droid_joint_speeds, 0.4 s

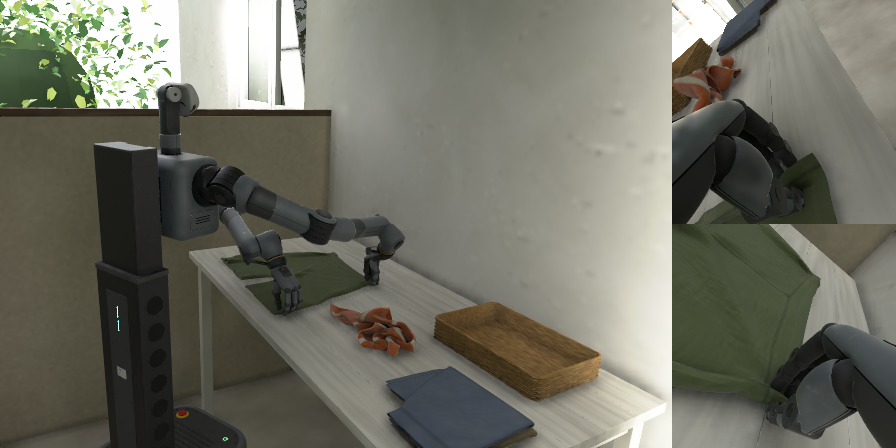R joints 33 61 -33 65 104 -64 -67, 594 -428 819, 0 0 -100, 54 84 0, 10, tips 17 33 124, 25 60 125, 6 59 125, -14 58 121. L joints 68 -12 -98 86 48 -42 26, 193 -347 817, -1 0 -100, 17 99 0, 18, tips 16 -23 124, 25 -60 125, 6 -55 125, -14 -58 121. Torso joints 666. Base. Camera -1034 -1388 1548, 79 55 -27, 58 -81 4

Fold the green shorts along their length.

[0.00, 0.00, 0.00, 0.00, 0.00, 0.00, 0.00, 1.00, 0.000, 0.011, 0.001, 0.001, 0.006, 0.000, 0.000, -0.005, 0.000, 0.000, -0.018, -0.001, 0.00, 0.00, 0.00, 0.00, 0.00, 0.00, 0.00, 1.00, 0.000, -0.005, 0.001, -0.001, 0.015, 0.000, 0.000, 0.012, 0.001, 0.003, 0.018, 0.000, 0.000, 0.000, 0.000, 0.000]
